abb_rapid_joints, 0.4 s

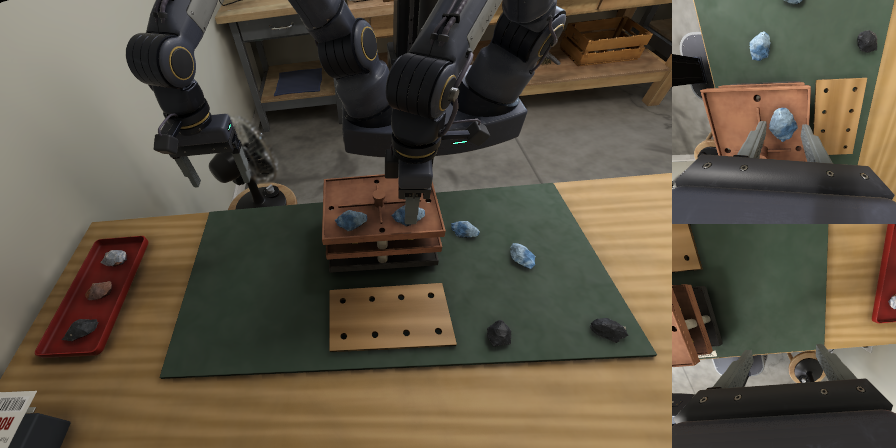R joints 26 14 -5 93 -18 63 -24, 391 -464 197, 0 0 -100, 0 -100 0, 90. L joints -50 56 -19 73 0 65 121, 467 -111 160, 0 0 -100, 99 -12 0, 50. Torso joints 534. Base. Camera 875 -195 615, -64 -8 -77, 0 99 -11
T_ROB_R: MoveAbsJ [25.9,13.9,-5.2,93.3,-17.8,63.1,-24.4], vmax, fine, tool0;
T_ROB_R: g_MoveTo 90.2;
T_ROB_L: MoveAbsJ [-50.1,56.2,-18.9,72.8,-0.4,64.9,120.6], vmax, fine, tool0;
T_ROB_L: g_MoveTo 49.5;
Set_torso [534.3];
Set_base [0.0,0.0,0.0];

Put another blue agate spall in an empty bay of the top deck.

T_ROB_L: MoveAbsJ [-43.6,47.9,-18.4,81.6,-4.5,62.2,104.8], vmax, fine, tool0;
T_ROB_L: g_MoveTo 59.5;
Set_base [-0.1,0.2,0.0];
